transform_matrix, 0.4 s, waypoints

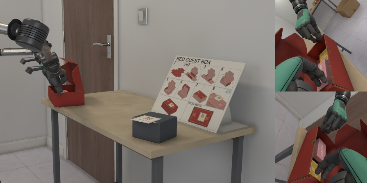R 457 -51 829, 33 10 -94, 30 93 21, 21, tips 15 29 124, 24 65 125, 6 65 125, -10 40 66, -21 39 59. L 499 174 829, 26 -23 -94, 7 97 -22, 22, tips 15 -28 124, 24 -65 125, 6 -66 125, -10 -40 66, -21 -39 60. Base. Camera -123 -1704 1146, 52 84 -18, 85 -52 1
right matrix: -0.895 0.298 0.332 0.457 0.348 0.932 0.101 -0.051 -0.279 0.206 -0.938 0.829; gripper: 0.021; thumb: 0.015 0.029 0.124; index: 0.024 0.065 0.125; middle: 0.006 0.065 0.125; ring: -0.010 0.040 0.066; little: -0.021 0.039 0.059
left matrix: -0.962 0.067 0.265 0.499 0.005 0.974 -0.226 0.174 -0.273 -0.216 -0.937 0.829; gripper: 0.022; thumb: 0.015 -0.028 0.124; index: 0.024 -0.065 0.125; middle: 0.006 -0.066 0.125; ring: -0.010 -0.040 0.066; little: -0.021 -0.039 0.060
base: 0.000 0.000 0.000

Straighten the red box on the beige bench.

right matrix: -0.895 0.298 0.332 0.458 0.348 0.932 0.101 -0.050 -0.279 0.206 -0.938 0.815; gripper: 0.007; thumb: 0.015 0.035 0.124; index: 0.024 0.056 0.126; middle: 0.006 0.056 0.125; little: -0.022 0.039 0.059
left matrix: -0.962 0.063 0.266 0.500 0.003 0.975 -0.223 0.174 -0.274 -0.214 -0.938 0.814; gripper: 0.010; thumb: 0.015 -0.035 0.124; index: 0.024 -0.057 0.126; middle: 0.006 -0.060 0.125; ring: -0.010 -0.041 0.066
base: 0.000 0.000 -0.001
